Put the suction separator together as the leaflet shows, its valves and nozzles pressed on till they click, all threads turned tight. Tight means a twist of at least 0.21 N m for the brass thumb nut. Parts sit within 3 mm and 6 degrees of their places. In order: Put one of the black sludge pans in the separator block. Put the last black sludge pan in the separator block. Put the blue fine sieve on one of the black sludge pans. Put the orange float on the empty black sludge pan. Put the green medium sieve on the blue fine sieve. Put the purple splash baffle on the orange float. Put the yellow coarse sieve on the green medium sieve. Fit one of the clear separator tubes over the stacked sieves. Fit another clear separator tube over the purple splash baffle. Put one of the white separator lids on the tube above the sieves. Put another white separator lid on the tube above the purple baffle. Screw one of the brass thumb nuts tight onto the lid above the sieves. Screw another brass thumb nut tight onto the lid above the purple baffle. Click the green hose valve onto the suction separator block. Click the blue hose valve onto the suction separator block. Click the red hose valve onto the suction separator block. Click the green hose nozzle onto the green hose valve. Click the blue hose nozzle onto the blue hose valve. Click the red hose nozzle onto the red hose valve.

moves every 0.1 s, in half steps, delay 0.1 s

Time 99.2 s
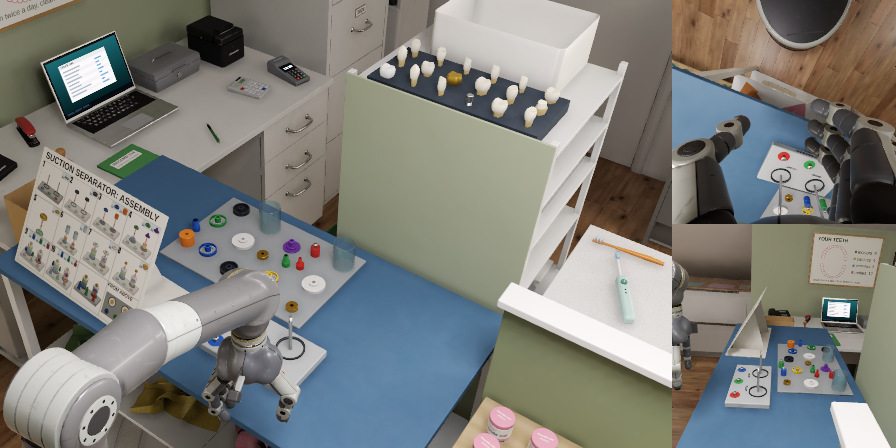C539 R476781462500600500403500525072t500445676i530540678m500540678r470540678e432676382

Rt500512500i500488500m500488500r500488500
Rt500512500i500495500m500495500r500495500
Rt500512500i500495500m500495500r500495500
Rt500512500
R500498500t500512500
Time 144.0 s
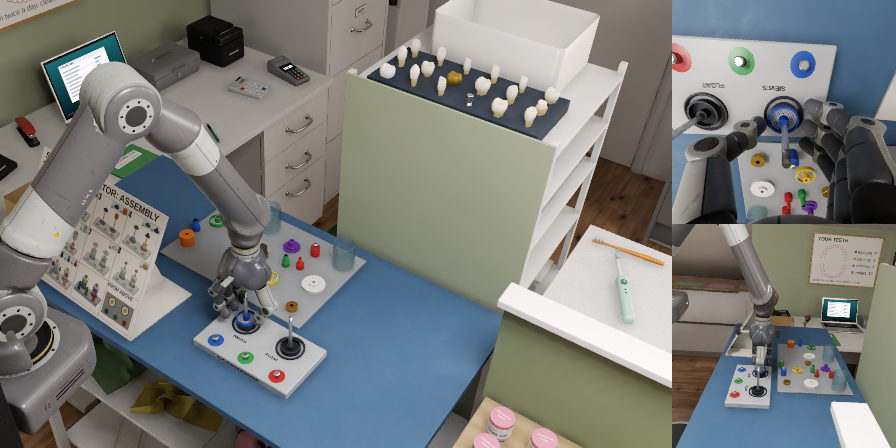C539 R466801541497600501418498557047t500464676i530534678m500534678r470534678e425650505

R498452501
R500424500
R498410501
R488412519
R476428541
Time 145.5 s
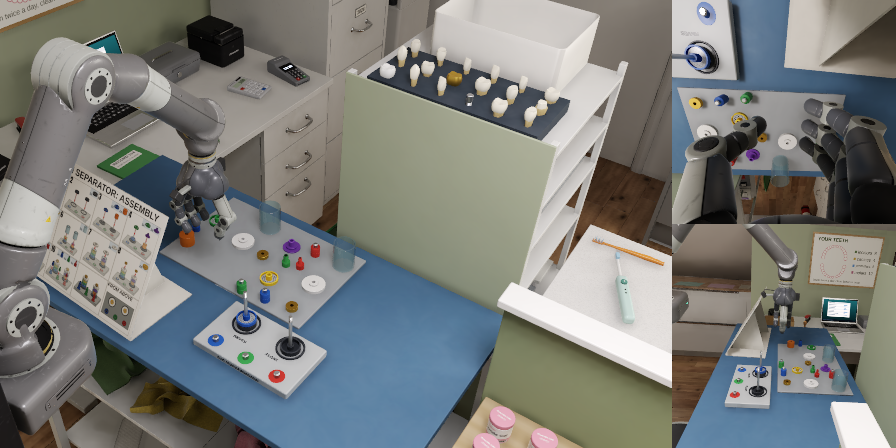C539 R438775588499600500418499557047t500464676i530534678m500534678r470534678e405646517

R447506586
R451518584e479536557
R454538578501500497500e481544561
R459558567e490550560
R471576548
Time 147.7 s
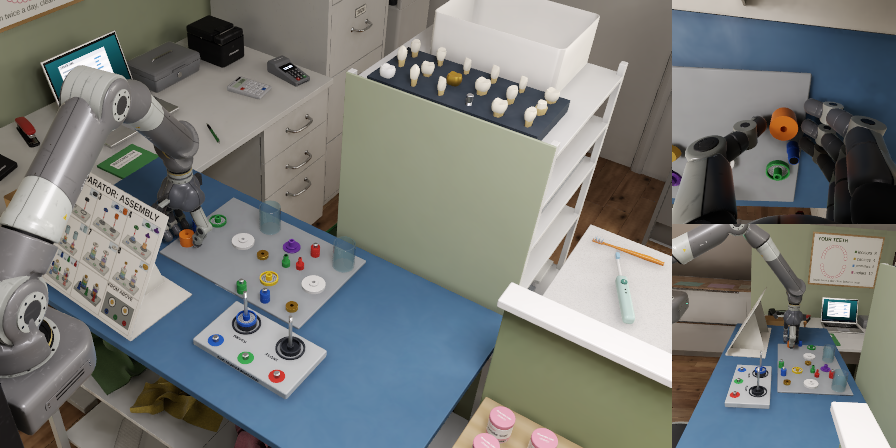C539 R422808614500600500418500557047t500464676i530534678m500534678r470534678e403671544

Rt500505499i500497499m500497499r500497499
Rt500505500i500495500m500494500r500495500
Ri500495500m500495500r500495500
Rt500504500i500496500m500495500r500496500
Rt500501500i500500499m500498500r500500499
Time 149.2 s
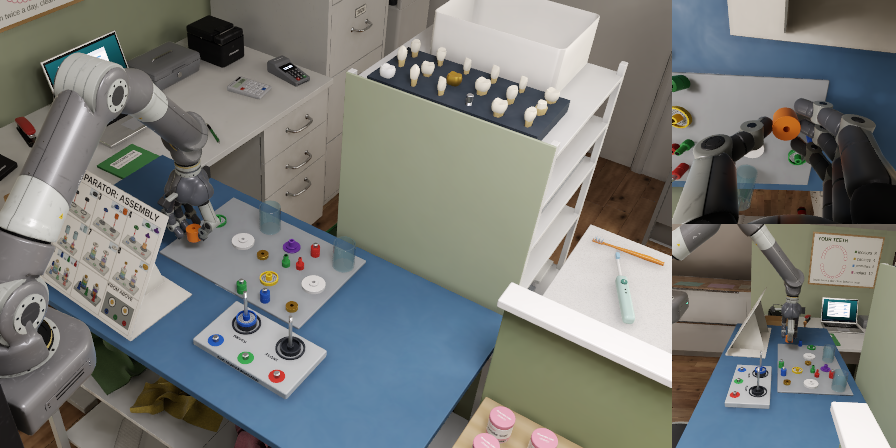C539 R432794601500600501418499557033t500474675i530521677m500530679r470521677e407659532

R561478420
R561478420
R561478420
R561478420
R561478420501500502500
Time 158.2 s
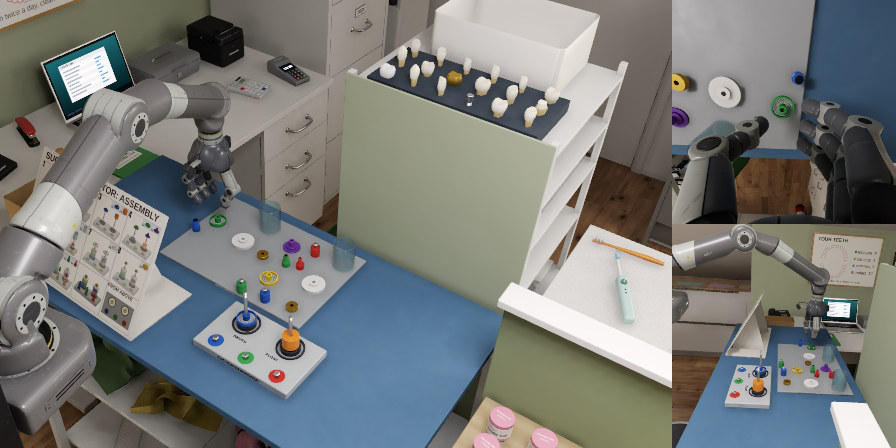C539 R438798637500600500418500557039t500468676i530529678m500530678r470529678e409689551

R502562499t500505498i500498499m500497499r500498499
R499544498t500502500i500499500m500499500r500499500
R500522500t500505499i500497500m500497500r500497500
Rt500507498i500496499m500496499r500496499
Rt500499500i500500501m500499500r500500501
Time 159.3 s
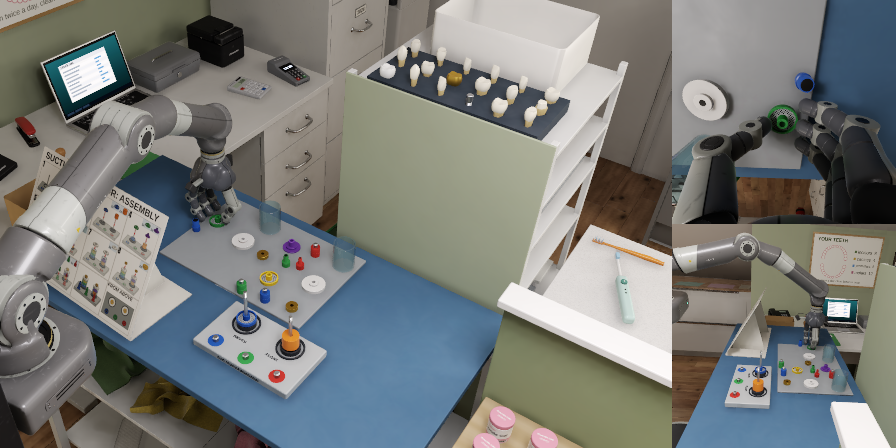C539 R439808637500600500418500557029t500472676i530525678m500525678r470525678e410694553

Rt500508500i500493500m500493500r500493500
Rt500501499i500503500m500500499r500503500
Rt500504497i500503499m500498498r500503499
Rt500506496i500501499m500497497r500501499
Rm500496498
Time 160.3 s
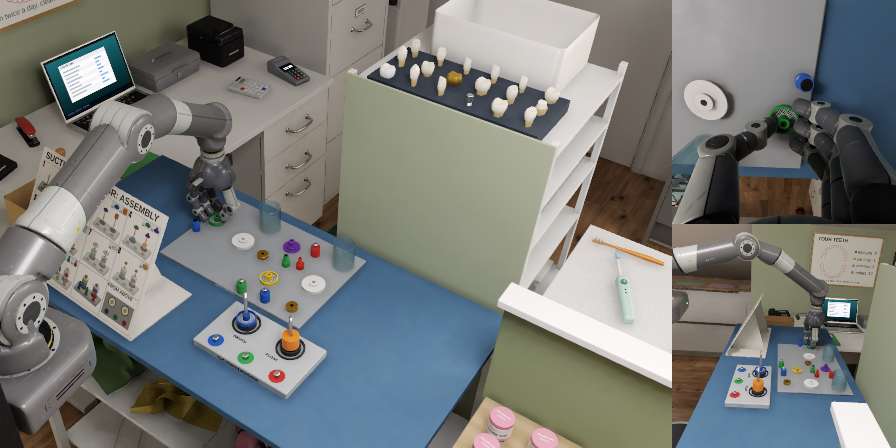C539 R438807636500600500418500557022t500479674i530519677m500524678r470519677e410694553

R515442451
R522442425
R528452408
R530466400499500503500
R530474397e511430442
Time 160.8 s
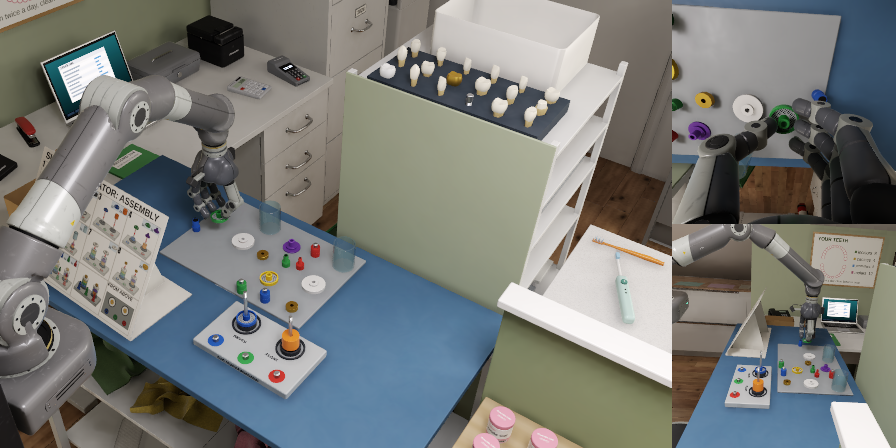C539 R443794621500600501418500557022t500479674i530519677m500524678r470519677e412674542

R529474398
R529472398
R531474397498500501500
R532474398499500503500
R532474398
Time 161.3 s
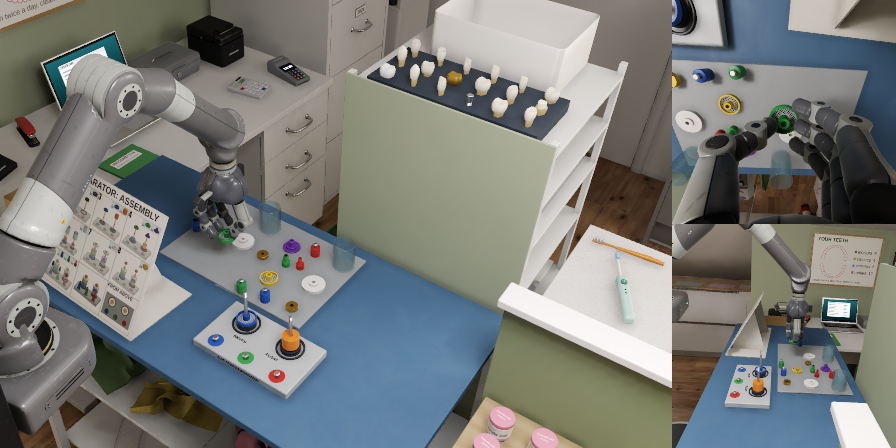C539 R452786590499600502418498557022t500479674i530519677m500524678r470519677e415653521

R529474398
R529474398
R530474400499500503500
R530476400
R530480400
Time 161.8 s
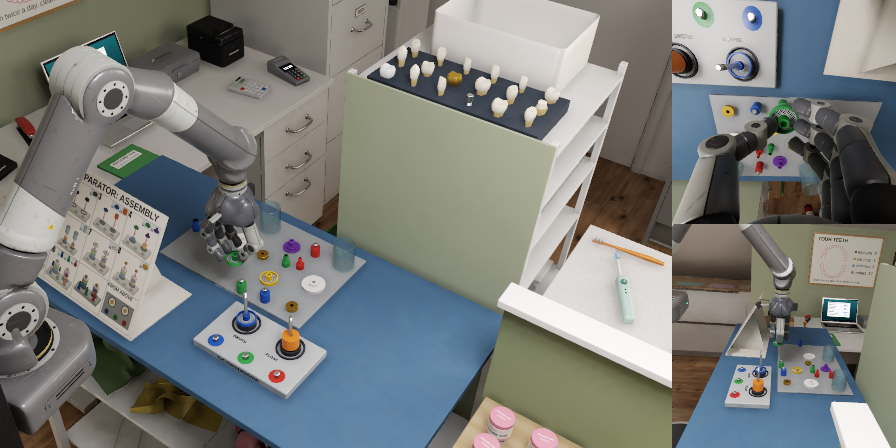C539 R460778562498600502418497557022t500479674i530519677m500524678r470519677e414642503

R527484403
R523492423
R517500447
R509508476498500501500
R501508494
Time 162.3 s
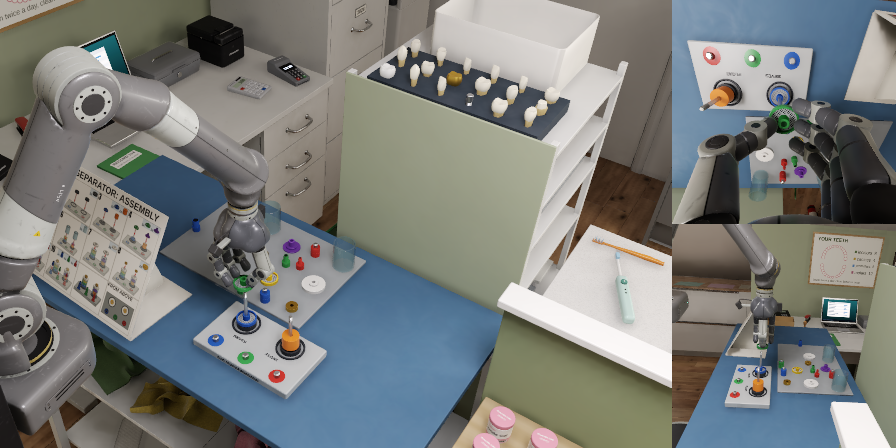C539 R466776542497600502418497557022t500479674i530519677m500524678r470519677e414639494

R500506500
hold
hold
hold
R499510503498500501500
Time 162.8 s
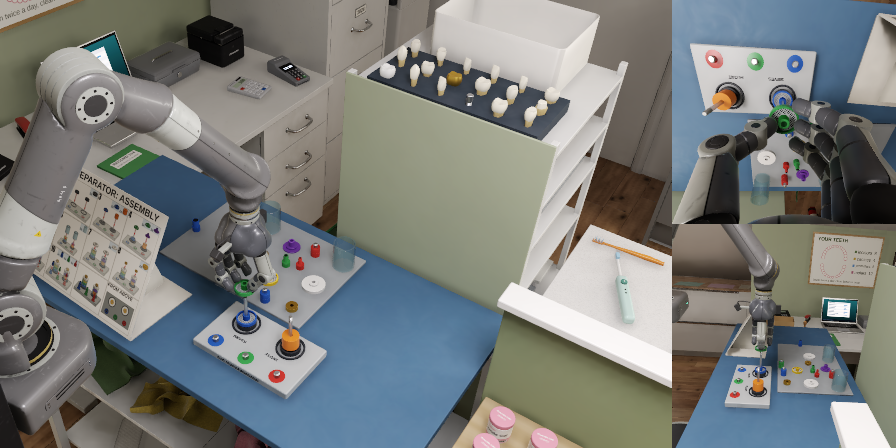C539 R466777541497600502418497557022t500479674i530519677m500524678r470519677e414639494

R500520504497500502500
R501530502
R500540500
R499558498
R500568500
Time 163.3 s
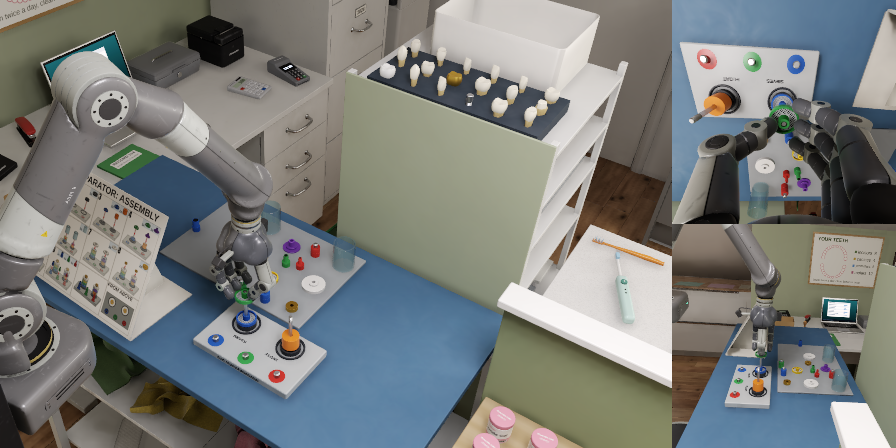C539 R466787542496600500418497557022t500479674i530519677m500524678r470519677e420644499

R500558500
R500538500
R499518498
R500506500
hold
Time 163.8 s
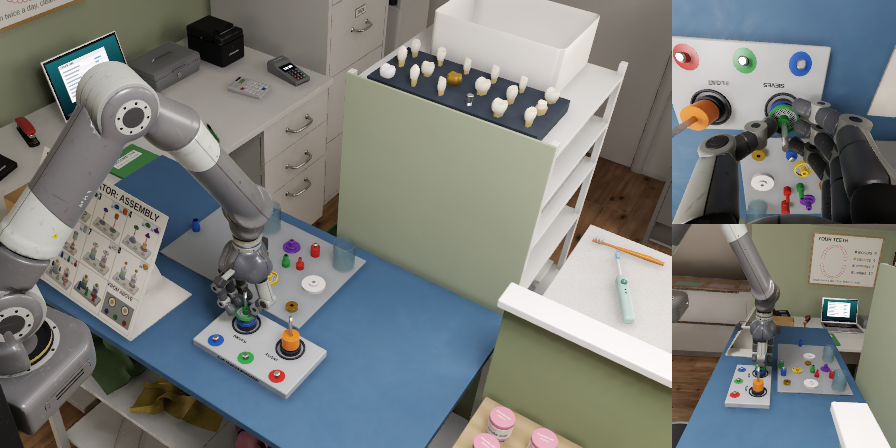C539 R466797542496600500418497557022t500479674i530519677m500524678r470519677e425648502

hold
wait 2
Rt500503499i500501500m500495499r500501500
Rt500499500i500504500m500498499r500504500
Rt500494501i500507501m500502500r500507501
Rt500492501i500507501m500503499r500507501
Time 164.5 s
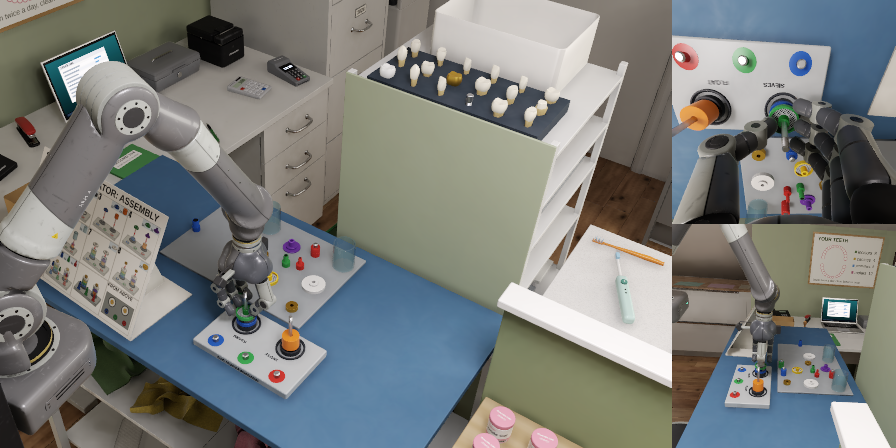C539 R466797542496600500418497557023t500478675i530522677m500524678r470522677e425648502

Rm500504500
Rm500502500
hold
hold
R504496510500496500500
R508488528500492500500
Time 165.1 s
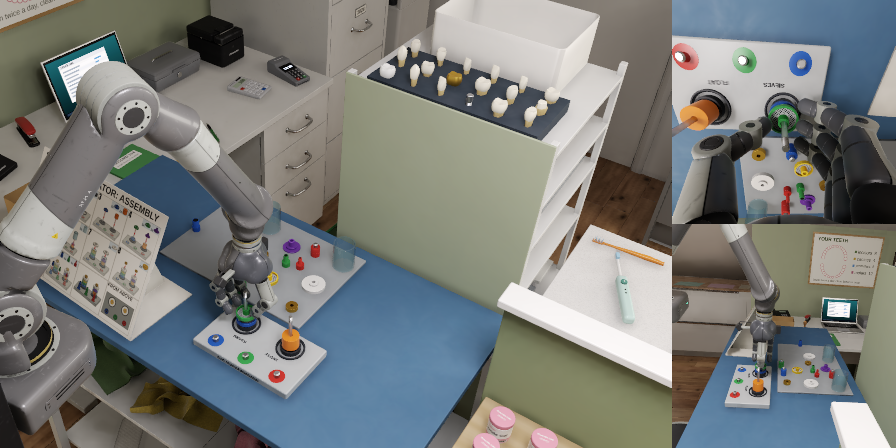C539 R466797542496600500418497557032t500471675i530526678m500527678r470526678e425648503

R516484553502486499500
R524484577502480499500
R527486589501476497500e508528540
R529490593501474497500e509534546
R530492594501474497500
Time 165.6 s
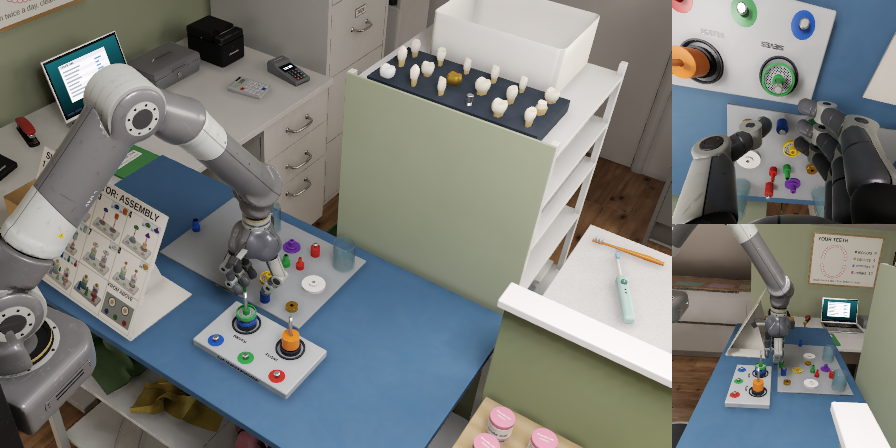C539 R472793560497600500409497541032t500471675i530527678m500527678r470526678e427654511

R530494594501474497500
R530494594502474499500
R528494595502474499500
R529494593501474497500
R529494593501474497500
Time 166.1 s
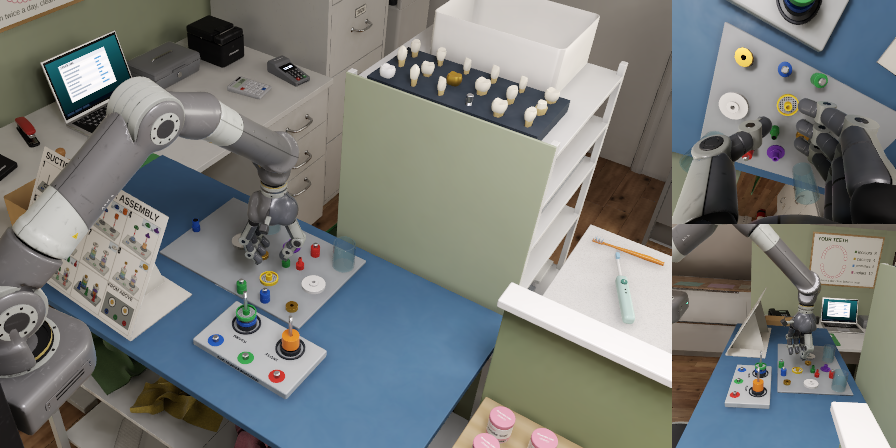C539 R480791586498600500402498517032t500471675i530527678m500527678r470527678e432668523

R527494594501474497500
R528496591502474496500
R524496577503478498500
R518496557502484499500
R512498535501492497500
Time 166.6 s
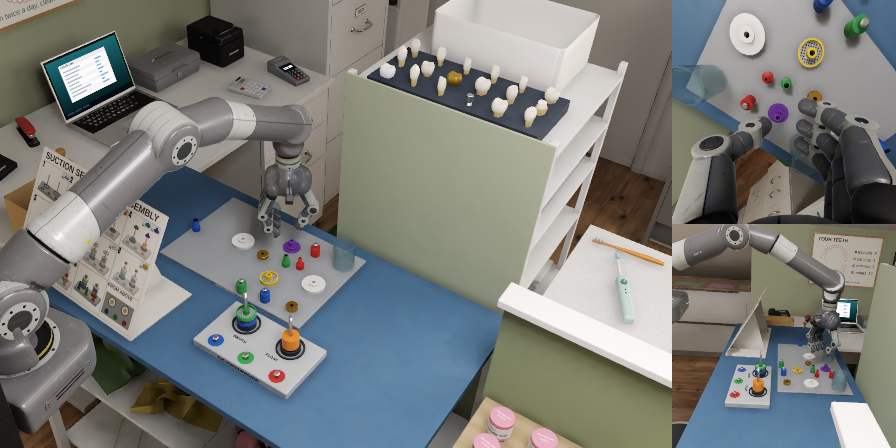C539 R487790610499600500400499494032t500471675i530527678m500527678r470527678e435688535

R507500515
R502498503502498499500
hold
hold
hold
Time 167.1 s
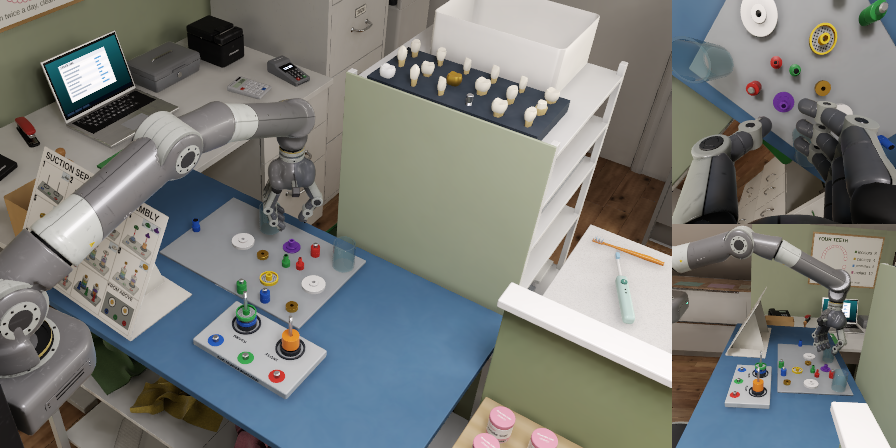C539 R489789613500600500400500491032t500471675i530527678m500527678r470527678e435690536

R499524498t500503500i500497500m500497500r500497500
R499550498t500501500i500499500m500499500r500499500
R500570500t500502500i500497500m500497500r500497500
R501572502i500499500m500499500r500499500
R499562498t500505499i500498499m500497499r500498499
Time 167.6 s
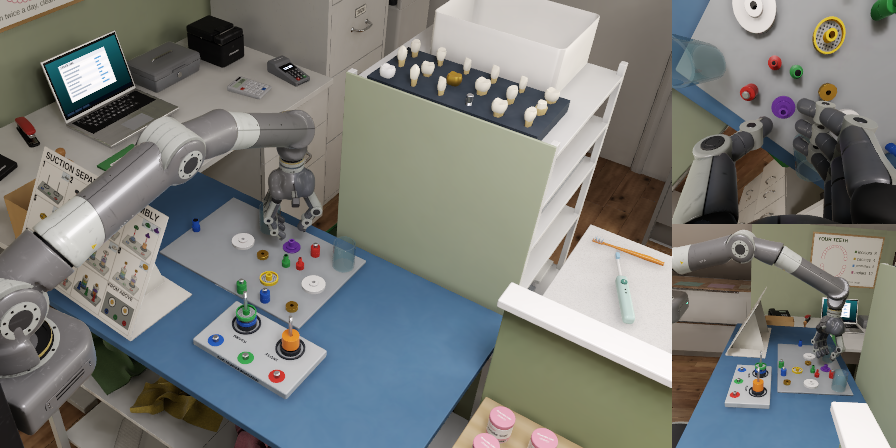C539 R488801613500600500400500491029t500473675i530524678m500525678r470524678e436697537

R500540500t500500501i500499500m500499500r500499500
R500518500t500503500i500498500m500498500r500498500
R500506500t500500501i500500501m500500501r500500501
Rt500499500
Rt500499500
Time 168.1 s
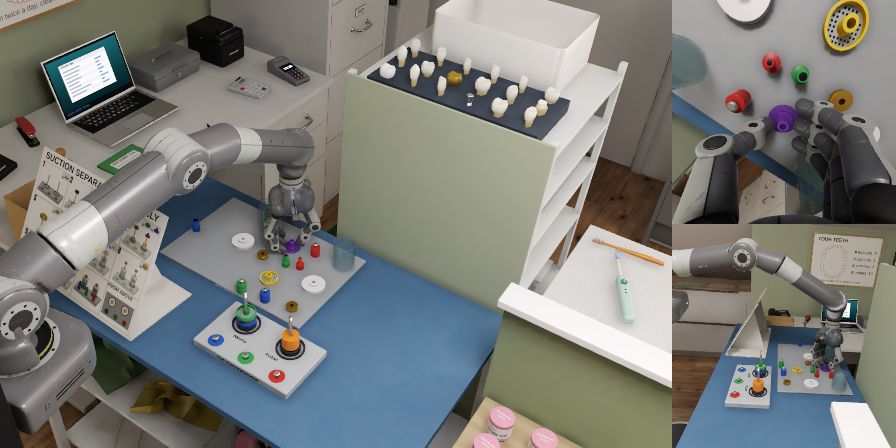C539 R488809613500600500400500491026t500475676i530523678m500524678r470523678e437700538

Rt500499500
hold
Rt500504501i500495500m500495500r500495500
Ri500494500m500494500
Rt500505500i500494500m500494500r500494500
Rt500506500i500494500m500494500r500494500
Rt500506500i500494500m500494500r500494500
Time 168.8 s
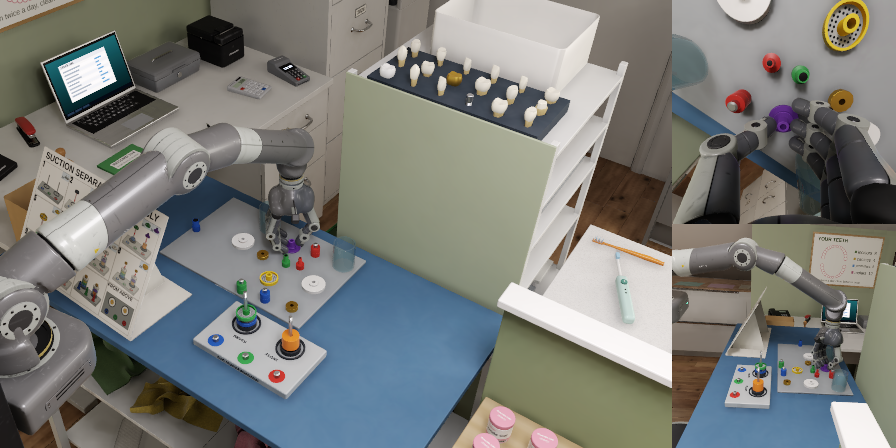C539 R488808613500600500400500491015t500479676i530517678m500517679r470517678e437700538

Rt500506500i500494500m500494500r500494500
Rt500500499i500494499m500493499r500494499
Ri500494500m500497499r500494500
Rt500503499i500498500m500496499r500498500
Rt500508497i500500499m500496498r500500499
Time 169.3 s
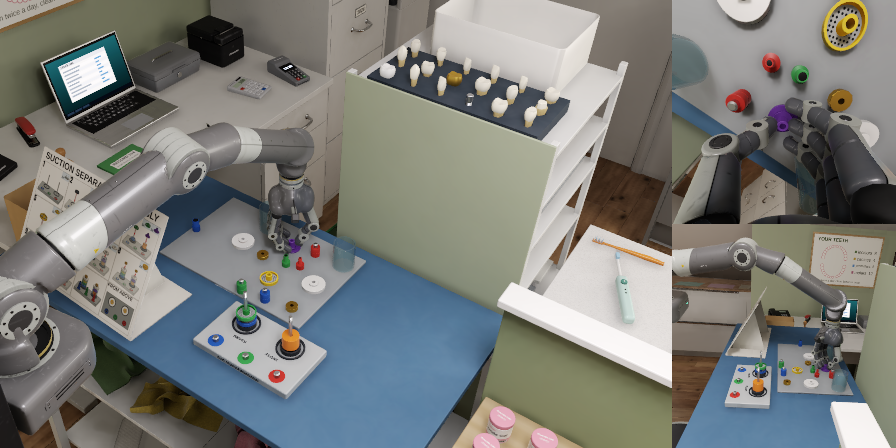C539 R488808613500600500400500491012t500479676i530509678m500515679r470509678e437700538

Rt500511497i500499499m500495498r500499499
Rt500512496i500498498m500493497r500498498
R502498499m500492497
R500480493500502500500t500509497i500498499m500491497
R499458484500504500500m500490497
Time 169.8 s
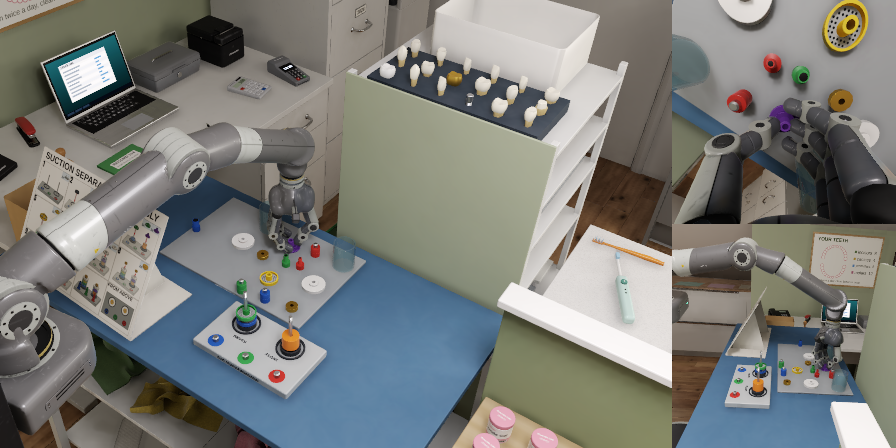C539 R489807612500600500400500492010t500484676i530507676m500517679r470508676e437698537

R500440462500508500500m500489496
R502434438501514502500
R505440420501518502500
R504450411499520503500
R502462407500520504500
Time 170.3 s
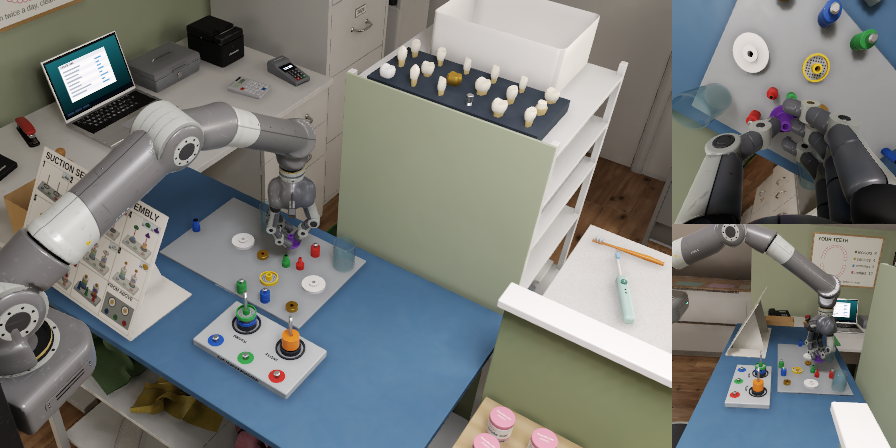C539 R489791595500600501400500505010t500484676i530507676m500517679r470508676e436675525

R502468405500522504500
R503472402499522503500
R503474402499522503500
R503478402499522503500
R505478401499522506500
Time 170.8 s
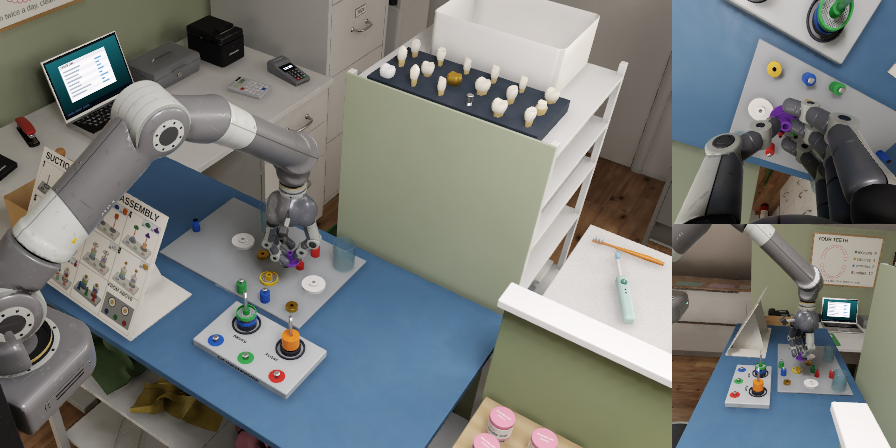C539 R490784568498600503403497526010t500484676i530507676m500517679r470508676e434658508

R505478401499522506500
R505478401499522503500e481462453
R502478400499522503500e480464456
R503480402499522503500
R504484404499520503500
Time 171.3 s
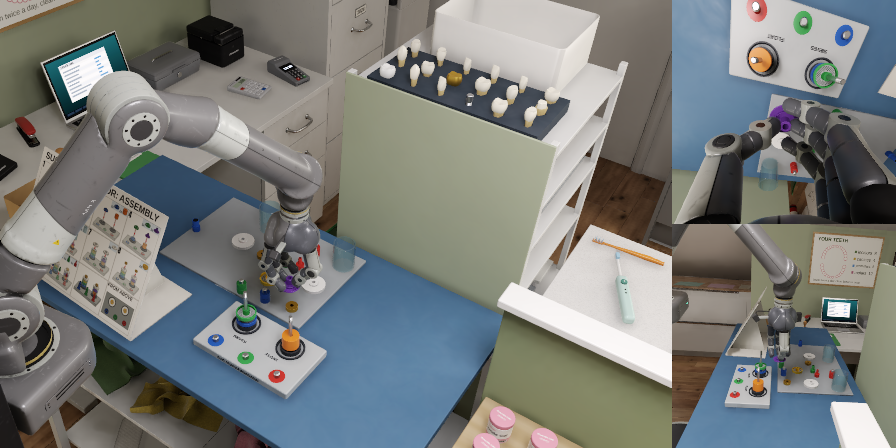C539 R491778541496600504411495546010t500484676i530507676m500517679r470508676e429648494

R505488408499520506500
R503494428498516504500
R501502452499510503500
R500508477
R500508493498502501500t500506498m500488496
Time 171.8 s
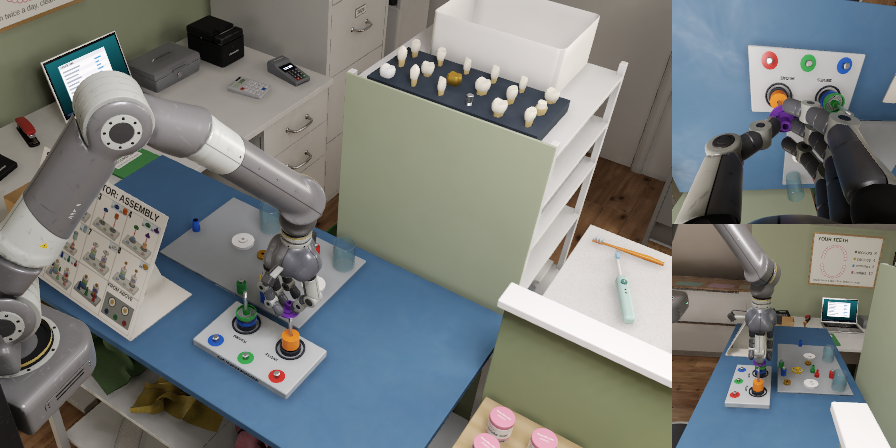C539 R491777524494600504418493556010t500484676i530507676m500517679r470508676e428645487

R500506500
R501504502
hold
hold
hold
R502506499502500499500
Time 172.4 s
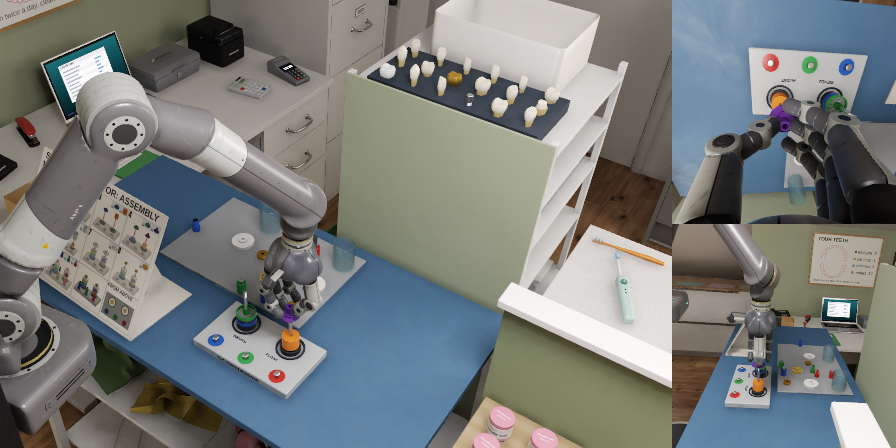C539 R491778524494600504418493557010t500484676i530507676m500517679r470508676e428645487

R504514500
R502524499
R501534502
R500548500
R500556500
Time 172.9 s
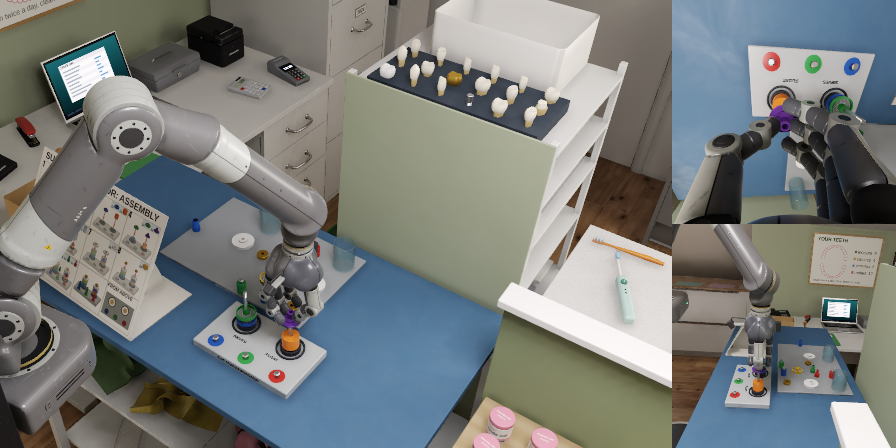C539 R492783524494600504418493557010t500484676i530507676m500517679r470508676e431647488

R500548500
R500532500
R500514500
hold
R500502500
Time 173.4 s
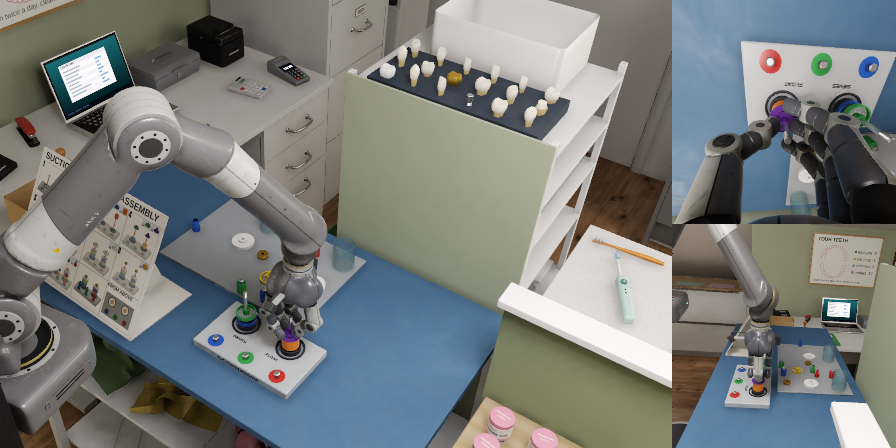C539 R492794524494600504418493557010t500484676i530507676m500517679r470508676e437652490

hold
R500500500
hold
Rt500505498m500491497
Rt500502499m500497499
Rt500499500i500501500m500501500r500501500
Rt500498500i500503500m500502500r500503500
Rt500496500i500504500m500503500r500504500
Rt500495500i500505500m500504500r500505500
Rt500488500i500516501m500510499r500515501
